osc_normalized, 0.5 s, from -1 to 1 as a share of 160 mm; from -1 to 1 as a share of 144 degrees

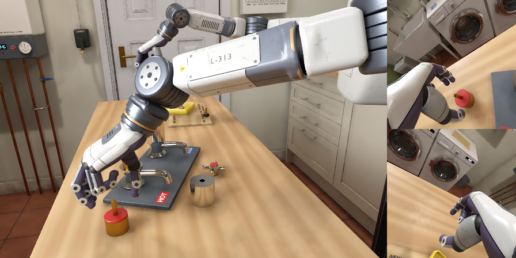R 760 -75 183, 3 3 -100, 98 21 3, 30, tips 15 15 124, 15 78 125, 6 44 74, -10 40 66, -21 39 60. L 602 529 75, 0 0 -100, -87 -50 0, 60, tips 15 -9 124, 24 -83 125, 6 -85 125, -10 -40 66, -22 -39 59. Base. Camera 340 941 368, 24 -91 -35, -97 -24 -4

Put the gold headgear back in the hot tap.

[0.000, 0.000, 0.000, 0.000, 0.000, 0.000, 0.36, 0.000, 0.000, 0.000, 0.000, 0.000, 0.000, 0.000, 0.000, 0.000, 0.000, 0.000, 0.000, 0.000, 0.000, 0.000, 0.004, 0.002, -0.247, 0.000, 0.000, 0.000, 0.08, 0.001, -0.041, 0.000, 0.000, 0.055, 0.000, 0.000, 0.055, 0.000, 0.000, 0.000, 0.000, 0.000, 0.000, 0.000, 0.000, 0.000, 0.000]
